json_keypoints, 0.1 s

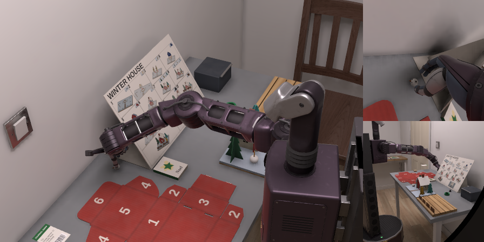R 624 -348 42, 1 -5 -100, 27 -96 5, 32, tips 12 17 104, 20 62 105, 5 62 105, -8 34 55, -17 33 50. Base. Camera 109 866 1242, 18 -76 -63, -98 -19 -5
{"arm": {"points": [622.4, -341.6, 161.3, 616.7, -322.5, 40.2, 630.7, -372.8, 42.8], "thumb": [12.1, 16.8, 104.1], "index": [20.0, 61.6, 105.4], "middle": [5.3, 61.7, 105.4], "ring": [-8.3, 33.6, 55.4], "little": [-17.4, 33.1, 49.9]}, "base": [0.0, 0.0, 0.000]}

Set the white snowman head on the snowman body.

{"arm": {"points": [622.1, -341.9, 159.4, 616.5, -323.1, 38.2, 630.4, -372.9, 40.9], "thumb": [11.9, 17.2, 104.3], "ring": [-8.4, 33.6, 55.1], "little": [-17.0, 33.1, 49.9]}, "base": [-0.1, 0.0, 0.000]}
